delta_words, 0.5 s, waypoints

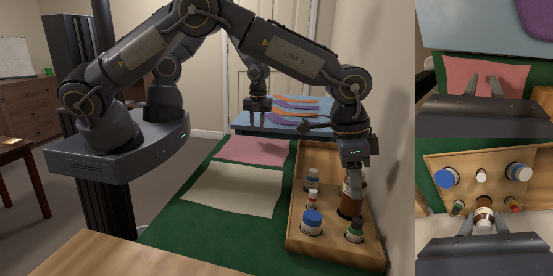R 303 313 475, 19 98 -7, 35 0 94, 43. L 192 359 1014, 0 100 0, 93 0 -36, 28. Base. Camera 418, -1 37 93, 100 4 0

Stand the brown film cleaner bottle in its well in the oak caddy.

R down 10 away 2 tipaway 0 close 8 L left 1 B499499500
